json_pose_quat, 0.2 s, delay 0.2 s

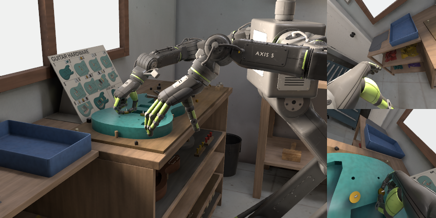R 577 -100 52, 0 1 -100, 87 49 0, 7, tips 17 31 107, 19 61 108, 7 44 63, -10 42 57, -22 41 51. L 418 421 184, 0 0 -100, -99 -11 0, 96, tips 15 12 123, 21 -106 124, 4 -106 125, -13 -107 122, -28 -104 102. Base. Camera 468 1281 496, -3 -96 -29, -100 3 1
{"right": {"position": [0.577, -0.100, 0.052], "rotation": [0.002, -0.503, -0.865, -0.002], "gripper": 0.007, "thumb": [0.017, 0.031, 0.107], "index": [0.019, 0.061, 0.108], "middle": [0.007, 0.044, 0.063], "ring": [-0.010, 0.042, 0.057], "little": [-0.022, 0.041, 0.051]}, "left": {"position": [0.418, 0.421, 0.184], "rotation": [0.000, 0.747, -0.665, -0.001], "gripper": 0.096, "thumb": [0.015, 0.012, 0.123], "index": [0.021, -0.106, 0.124], "middle": [0.004, -0.106, 0.125], "ring": [-0.013, -0.107, 0.122], "little": [-0.028, -0.104, 0.102]}, "base": [0.000, 0.000, 0.000]}

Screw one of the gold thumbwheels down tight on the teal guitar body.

{"right": {"position": [0.577, -0.100, 0.051], "rotation": [0.003, -0.804, -0.595, 0.002], "gripper": 0.000, "thumb": [0.018, 0.038, 0.103], "index": [0.020, 0.052, 0.104], "middle": [0.007, 0.045, 0.063], "ring": [-0.010, 0.042, 0.056], "little": [-0.021, 0.041, 0.052]}}
